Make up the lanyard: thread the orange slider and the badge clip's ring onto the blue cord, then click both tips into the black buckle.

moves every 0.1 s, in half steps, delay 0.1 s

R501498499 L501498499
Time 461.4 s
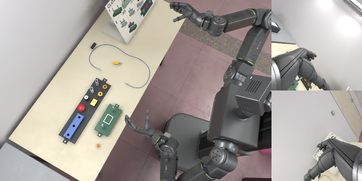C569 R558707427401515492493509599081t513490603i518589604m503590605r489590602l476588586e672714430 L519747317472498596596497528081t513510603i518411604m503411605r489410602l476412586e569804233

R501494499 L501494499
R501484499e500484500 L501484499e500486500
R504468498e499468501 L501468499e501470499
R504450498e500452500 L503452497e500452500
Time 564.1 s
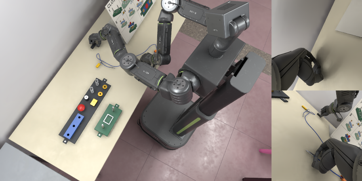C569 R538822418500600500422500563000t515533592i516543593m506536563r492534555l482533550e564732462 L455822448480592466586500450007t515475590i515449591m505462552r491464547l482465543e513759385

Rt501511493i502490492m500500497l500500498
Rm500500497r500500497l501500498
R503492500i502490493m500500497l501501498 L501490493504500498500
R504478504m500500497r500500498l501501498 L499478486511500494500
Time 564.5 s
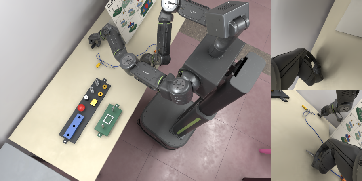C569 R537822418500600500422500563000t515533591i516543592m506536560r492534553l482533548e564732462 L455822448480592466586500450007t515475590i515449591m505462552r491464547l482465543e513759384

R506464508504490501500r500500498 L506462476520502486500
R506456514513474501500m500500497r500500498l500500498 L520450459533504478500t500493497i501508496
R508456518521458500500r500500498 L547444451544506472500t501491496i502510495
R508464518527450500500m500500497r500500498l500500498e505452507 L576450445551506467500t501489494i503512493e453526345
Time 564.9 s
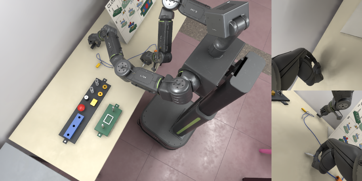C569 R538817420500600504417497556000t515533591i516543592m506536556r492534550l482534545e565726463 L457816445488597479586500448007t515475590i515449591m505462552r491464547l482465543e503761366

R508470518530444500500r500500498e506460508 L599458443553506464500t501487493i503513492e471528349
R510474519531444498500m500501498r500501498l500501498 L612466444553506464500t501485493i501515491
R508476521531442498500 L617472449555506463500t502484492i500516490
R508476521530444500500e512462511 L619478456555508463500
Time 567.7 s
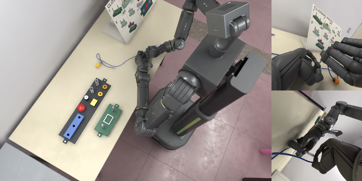C569 R537800431407514533466491407000t515533591i516543592m506537553r491536547l482535543e606746492 L538814432555539573579504438007t515475590i516449592m505462552r491464547l482464543e534791312

hold
hold
R501502496
R500504494e507512498
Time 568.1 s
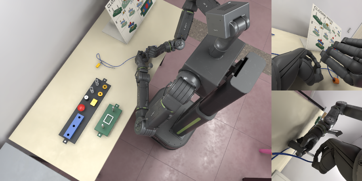C569 R537800431407514533466491407000t515533591i516543592m506537553r491536547l482535543e606746492 L538814432555539573579504438007t515475590i516449592m505462552r491464547l482464543e534791312

R501506496e514516499
R501504499e518516500
R503504500e518516500
R501504499e516514501
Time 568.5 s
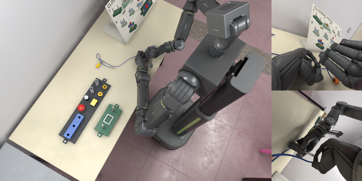C569 R537801431407514533466491407000t515533591i516543592m506537553r491536547l482535543e608749492 L538814432555539573579504438007t515475590i516449592m505462552r491464547l482464543e534791312

R501504499e517516499
R501504499t501510495i502491494e518514500
Rt500508496i501492495
R503502500t501508496
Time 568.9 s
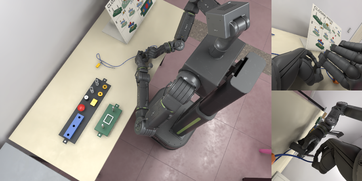C569 R537801431407514533466491407000t515533591i516543592m506537553r491536547l482535543e610751492 L538814432555539573579504438007t515475590i516449592m505462552r491464547l482464543e534791312

hold
Rt501509495
Ri501491494
hold
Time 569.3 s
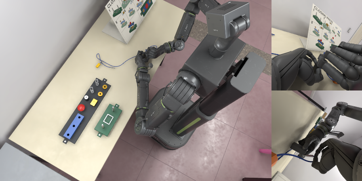C569 R537802431407514533466491407000t515533591i517543592m506537553r491536547l482535543e611751492 L538814432555539573579504438007t515475590i516449592m505462552r491464547l482464543e534791312

hold
hold
hold
R500494497t501510494
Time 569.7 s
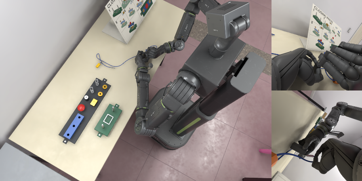C569 R537802431407514533466491407000t515533591i516543592m506537553r491536547l482535543e611751492 L538814432555539573579504438007t515475590i516449592m505462552r491464547l482464543e534791312

R500490497i502490493e511502502
R501486499e519504503
R501486499e521506503
Rt501511494
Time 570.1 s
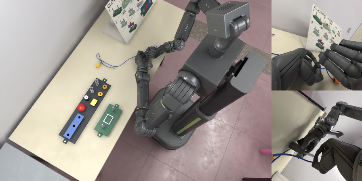C569 R537800431407514533466491407000t515533591i516543592m506537553r491536547l482535543e614752493 L538814432555539573579504438007t515475590i516449592m505462552r491464547l482464543e534791312

R501494499
hold
hold
hold
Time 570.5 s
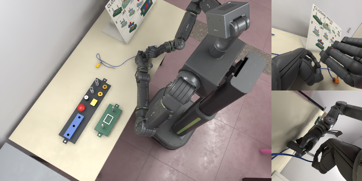C569 R537799431407514533466491407000t515533591i516543592m506537553r491536547l482535543e615752493 L538814432555539573579504438007t515475590i516449592m505462552r491464547l482464543e534791312

hold
hold
hold
hold
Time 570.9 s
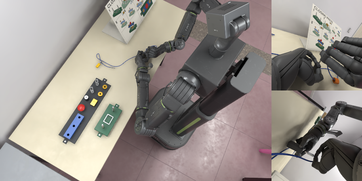C569 R537799431407514533466491407000t515533591i516543592m506537553r491536547l482535543e615752493 L538814432555539573579504438007t515475590i516449592m505462552r491464547l482464543e534791312

hold
R501502499
Re511510499
R501504499
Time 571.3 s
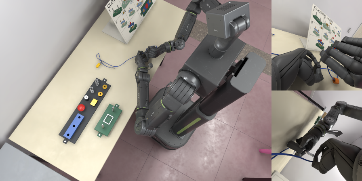C569 R537799431407514533466491407000t515533591i516543592m506537553r491536547l482535543e615752493 L538814432555539573579504438007t515475590i516449592m505462552r491464547l482464543e534791312

R503504500e518514498
R501504499e518514498
Re518514498
R501502499
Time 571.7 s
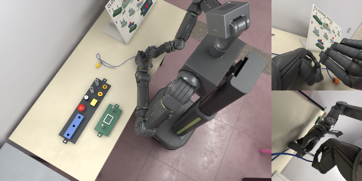C569 R537800431407514533466491407000t515533591i516543592m506537553r491536547l482535543e618755492 L538814432555539573579504438007t515475590i516449592m505462552r491464547l482464543e534791312

hold
hold
hold
hold
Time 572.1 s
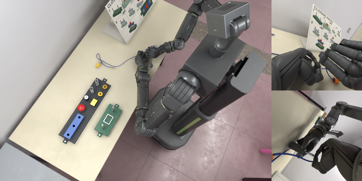C569 R537800431407514533466491407000t515533591i516543592m506537553r491536547l482535543e619755492 L538814432555539573579504438007t515475590i516449592m505462552r491464547l482464543e534791312

Lt501494497
hold
hold
hold
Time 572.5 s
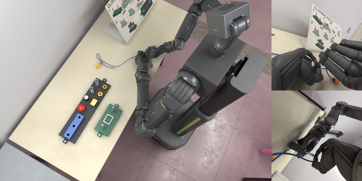C569 R537800431407514533466491407000t515533591i516543592m506537553r491536547l482535543e619755492 L538814432555539573579504438007t515475590i516449592m505462552r491464547l482464543e534791312

R501500499
R501502499e510508498
Re515512498
R503502500
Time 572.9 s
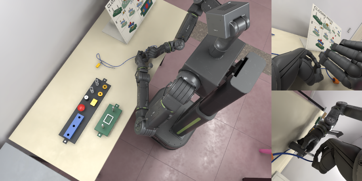C569 R537801431407514533466491407000t515533591i516543592m506537553r491536547l482535543e620756492 L538814432555539573579504438007t515475590i516449592m505462552r491464547l482464543e534791312

R503504500
R501504499
hold
hold
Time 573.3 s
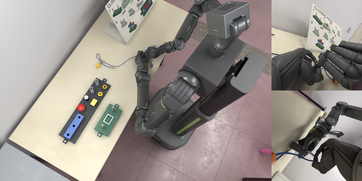C569 R537801431407514533466491407000t515533591i516543592m506537553r491536547l482535543e621757492 L538814432555539573579504438007t515475590i516449592m505462552r491464547l482464543e534791312

hold
hold
hold
hold
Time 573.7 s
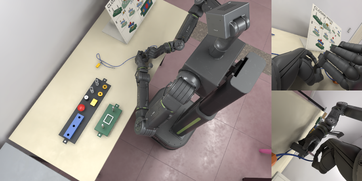C569 R537802431407514533466491407000t515533591i516543592m506537553r491536547l482535543e621757492 L538814432555539573579504438007t516475590i516449592m505462552r491464547l482464543e534791312

hold
hold
hold
hold
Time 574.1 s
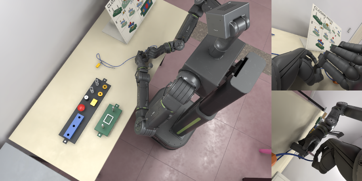C569 R537802431407514533466491407000t515533591i516543592m506537553r491536547l482535543e621757492 L538814432555539573579504438007t516475590i516449592m505462552r491464547l482464543e534791312

hold
hold
hold
hold
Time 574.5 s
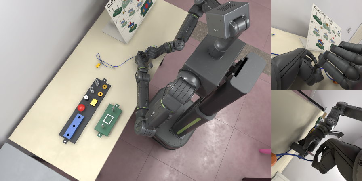C569 R537802431407514533466491407000t515533591i516543592m506537553r491536547l482535543e621757492 L538814432555539573579504438007t516475590i516449592m505462552r491464547l482464543e534791312

hold
hold
hold
hold
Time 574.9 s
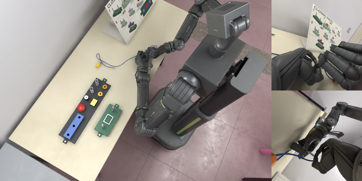C569 R537802431407514533466491407000t515533591i516543592m506537553r491536547l482535543e621757492 L538814432555539573579504438007t516475590i516449592m505462552r491464547l482464543e534791312

hold
hold
hold
hold
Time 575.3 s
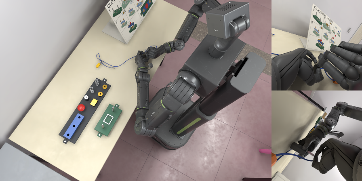C569 R537802431407514533466491407000t515533591i516543592m506537553r491536547l482535543e621757492 L538814432555539573579504438007t516475590i516449592m505462552r491464547l482464543e534791312

R500496500
R500492500
R501488499
R501488499
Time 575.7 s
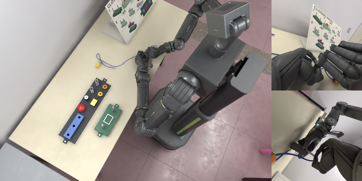C569 R537801431407514533466491407000t515533591i516543592m506537553r491536547l482535543e621757492 L538814432555539573579504438007t516475590i516449592m505462552r491464547l482464543e534791312

hold
hold
R501500499
R501502499
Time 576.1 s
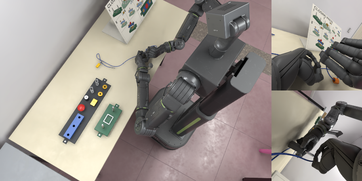C569 R537800431407514533466491407000t515533591i516543592m506537553r491536547l482535543e621757492 L538814432555539573579504438007t516475590i516449592m505462552r491464547l482464543e534791312

hold
R501502499
hold
hold
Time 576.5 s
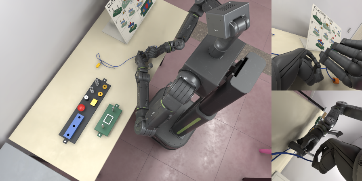C569 R537800431407514533466491407000t515533591i516543592m506537553r491536547l482535543e621757492 L538814432555539573579504438007t516475590i516449592m505462552r491464547l482464543e534791312

hold
R503500500
hold
hold
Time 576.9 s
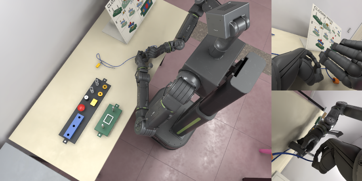C569 R537800431407514533466491407000t515533591i516543592m506537553r491536547l482535543e621757492 L538814432555539573579504438007t516475590i516449592m505462552r491464547l482464543e534791312

hold
hold
hold
hold
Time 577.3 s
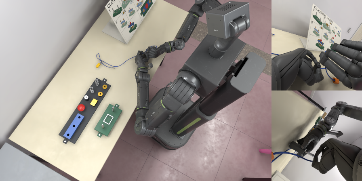C569 R537800431407514533466491407000t515533591i516543592m506537553r491536547l482535543e621757492 L538814432555539573579504438007t516475590i516449592m505462552r491464547l482464543e534791312

hold
R500500500
hold
R501502499
hold
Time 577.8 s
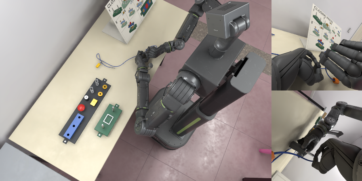C569 R537801431407514533466491407000t515533591i516543592m506537553r491536547l482535543e621757492 L538814432555539573579504438007t516475590i516449592m505462552r491464547l482464543e534791312

hold
R501500499
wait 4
R501500499
hold
R501502499
hold
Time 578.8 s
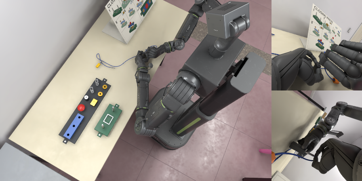C569 R537801431407514533466491407000t515533591i516543592m506537553r491536547l482535543e621757492 L538814432555539573579504438007t515475590i516449592m505462552r491464547l482464543e534791312

R501502499
Lt502493497i501508495
Lt502491496i501510494
Lt502489495i501512493
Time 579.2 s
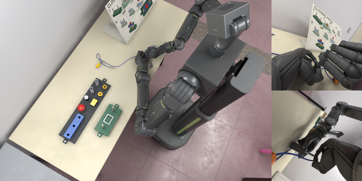C569 R537801431407514533466491407000t515533591i516543592m506537553r491536547l482535543e621757492 L538814432555539573579504438007t515475590i516449592m505462552r491464547l482464543e534791312

Lt502487494i502513492
Lt501485493i503514491
Lt502484492i504516490
hold
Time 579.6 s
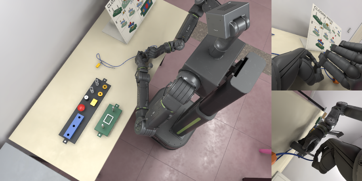C569 R537801431407514533466491407000t515533591i516543592m506537553r491536547l482535543e621757492 L538814432555539573579504438007t516475591i515449591m505462552r491464547l482464543e534792312

Lt502481490i504518489
R501500499498498496500
R500500500497498489500
R500498500492498479500
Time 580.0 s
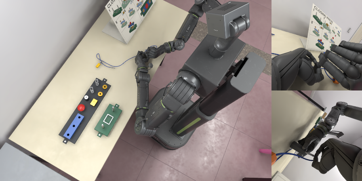C569 R537801431407515532466491406000t515533591i516543592m506537553r491536547l482535543e621757492 L538814432555539573579504438007t516475591i515449592m505462552r491464547l482464543e534792312

R499498501488498471500
R499498499485496463500
R499498499485496457500
R499498499483496456500
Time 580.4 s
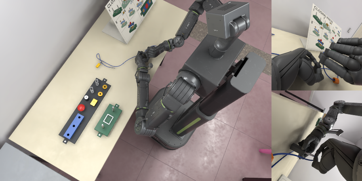C569 R537802431411534529466491406000t515533591i516543592m506537553r491536547l482535543e620751494 L539814432555539573579504438007t516475591i515449592m505462552r491464547l482464543e534792312

R499498499483496456500
R499498499487496464500
hold
hold
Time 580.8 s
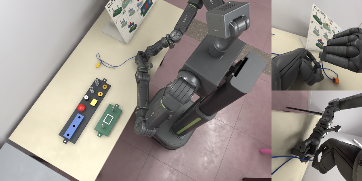C569 R537802431421556523466491406000t515533591i516543592m506537553r491536547l482535543e616742496 L538814432555539573579504438007t516475591i515449592m505462552r491464547l482464543e534792312

R500500500500500497500 Lt500486493i503514491
Lt500491496i502510495
Li502509495
hold
